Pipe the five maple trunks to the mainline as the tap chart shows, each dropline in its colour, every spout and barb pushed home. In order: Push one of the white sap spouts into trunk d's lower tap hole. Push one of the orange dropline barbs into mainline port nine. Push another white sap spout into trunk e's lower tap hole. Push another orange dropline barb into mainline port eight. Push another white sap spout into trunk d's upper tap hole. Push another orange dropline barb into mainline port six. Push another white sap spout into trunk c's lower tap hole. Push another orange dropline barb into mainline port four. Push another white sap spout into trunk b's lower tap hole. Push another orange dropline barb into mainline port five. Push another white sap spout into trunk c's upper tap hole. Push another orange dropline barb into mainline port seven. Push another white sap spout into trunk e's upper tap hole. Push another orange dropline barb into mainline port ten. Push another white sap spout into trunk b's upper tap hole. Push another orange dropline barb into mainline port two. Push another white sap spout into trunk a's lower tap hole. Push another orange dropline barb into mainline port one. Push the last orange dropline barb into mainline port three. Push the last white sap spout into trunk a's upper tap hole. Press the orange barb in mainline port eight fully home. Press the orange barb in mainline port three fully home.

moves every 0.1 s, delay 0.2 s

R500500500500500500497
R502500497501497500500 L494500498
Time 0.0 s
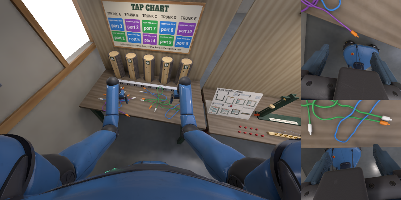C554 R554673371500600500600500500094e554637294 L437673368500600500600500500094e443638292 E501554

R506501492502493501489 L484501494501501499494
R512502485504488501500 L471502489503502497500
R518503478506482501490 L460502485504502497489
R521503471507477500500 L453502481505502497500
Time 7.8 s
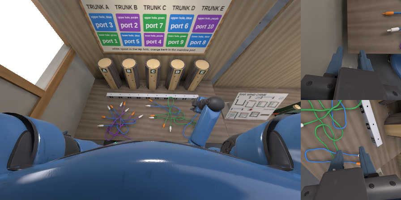C562 R574661323496593537528465590036e552650239 L361662276477584549592536481035e445650243 E500562

R510500498500504501500
R522501497501508502500
R535501493502512504500
R545502488502516505500
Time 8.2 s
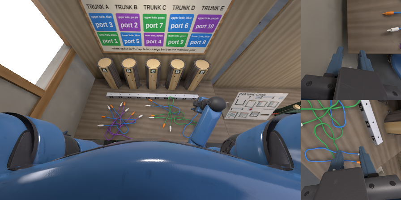C562 R577661323497593537532465588036e552650240 L361662276477584549592536481035e445650244 E500562

R550502483503519504500
R551502479503519504500
R550501475504519504500
R548501472504519503500
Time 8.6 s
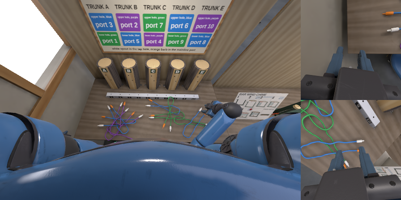C562 R596662317500591542555465576036e551650242 L361662276477584549592536481035e445650243 E500562

R545501468504519503500
R543500465504519503500
R541500462504519503500
R538500460505518502500
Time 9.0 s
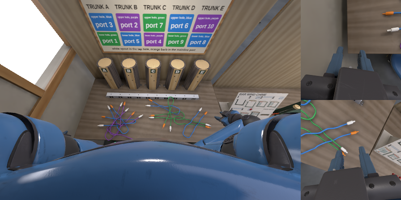C562 R617662305507588547576465555036e552650244 L361662276477584549592536481035e445650243 E500562

R533500460504517501500
R527500462503515501500
R518499471503511500500
R511500482502507500500
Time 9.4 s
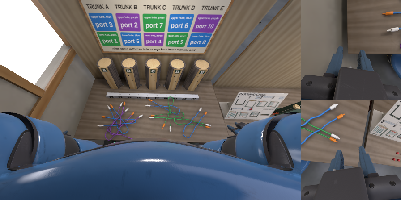C562 R633662288517585550588465531036e554650246 L361662276477584549592536481035e445650244 E500562

R505500492
hold
R500500500
hold
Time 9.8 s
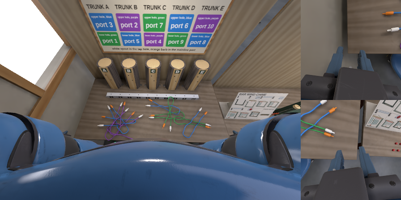C562 R638662281521584550591465522036e556650246 L361662276477584549592536481035e445650244 E500562

L501500501
L508502505498505501500
L518505511495510503500
L529509519493516504500
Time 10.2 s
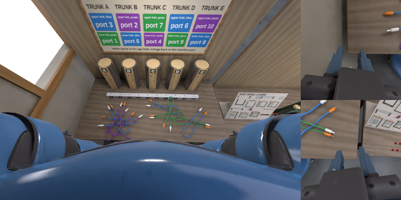C562 R638662281521584550591464522036e555650245 L362662276477584549592536481035e445650243 E500562

L537511526491521504500
L538511530490524504500
L536511532490525504500
L536511532490525504500
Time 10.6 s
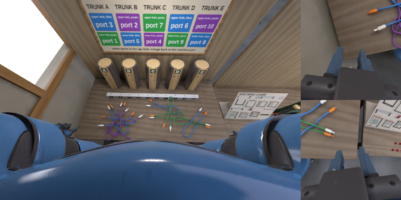C562 R638662281521584550591464522036e555650246 L375666286485589543580536453035e452650242 E500562

L541512532491524503500
L548511529491524502500
L554510524491525502500
L560509515491524501500
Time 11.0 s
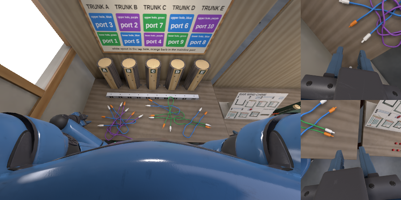C562 R638662281521584550591464522036e556650245 L392671300494594533554530422035e454650239 E500562

L564509508491523501500
L563509505492524501500
L559509505493524500500
L556509508495523500500
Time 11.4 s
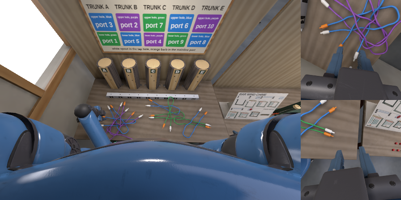C562 R638662281521584550591465522036e555650245 L419676307501598519521519404035e453649232 E500562

L554509511497523499500
L554508511498523499500
L555508508498523498500
L556508506497522497500
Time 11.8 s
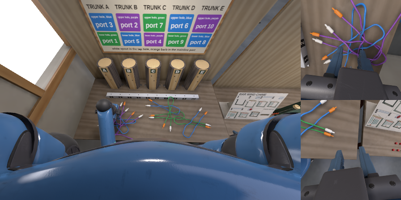C562 R638662281521584550591464522036e556650246 L443680311505599511486512402035e449649230 E500562

L556507505497522497500
L556507502497523496500
L556507500496523495500
L556506498495522495500
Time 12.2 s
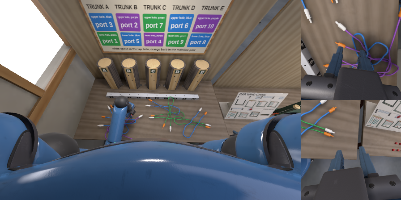C562 R638662281521584550591464522036e555650246 L468683314510599504453508412035e445650236 E500562

L556506497495522496500
L556506495495523496500
L556506493494523495500
L555506490493523495500
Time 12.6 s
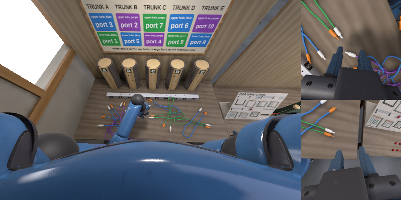C562 R638662281521584550591464522036e556650245 L492686313514599493426506433035e448650247 E500562

L554505487493523496500
L553505485493524497500
L552505484492524497500
L550508483489525499500
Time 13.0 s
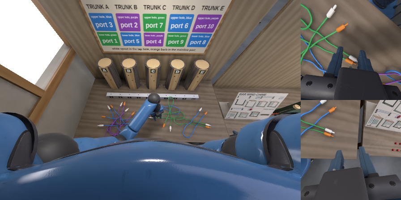C562 R638662281521584550591464522036e555650245 L516689308514596478407505462035e458649258 E500562

L546511484487525502500
L534517489488520503500
L522523495489514503500
L514522498492510502500
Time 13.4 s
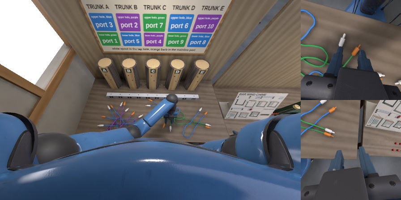C562 R638662281521584550591464522036e555650246 L537694301501591459400501499035e475642270 E500562

L509517500496506499500
L504511501
L501504501
hold
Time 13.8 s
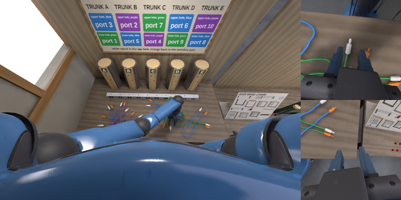C562 R638662281521584550591465522036e555650245 L542703300493586450401499512035e487633278 E500562

hold
L500501500
L500507497
L500514493
